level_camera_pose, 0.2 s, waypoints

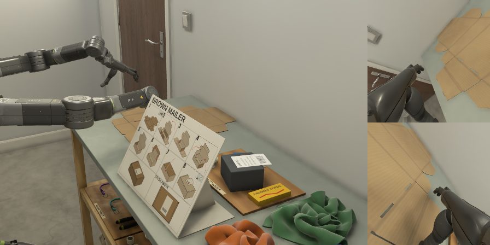R -37 729 1520, 11 97 -20, 88 0 47, 96, tips 15 -36 106, 21 130 107, 4 130 108, -13 131 104, -31 124 85. L -298 613 1878, -9 98 16, -88 -1 -47, 96, tips 15 36 106, 21 -130 107, 4 -130 108, -13 -131 105, -30 -123 85. Base. Camera 1571, 0 39 92, 100 1 0
R491682630511597480588500547096t500500500i500500500m500500500r500500500l500500500 L425653720491598516412499453096t500500500i500500500m500500500r500500500l500500500 B500500500

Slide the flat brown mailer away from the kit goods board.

Rt500501501l500501499 L435664719490598519412500453096t500500501l500499498
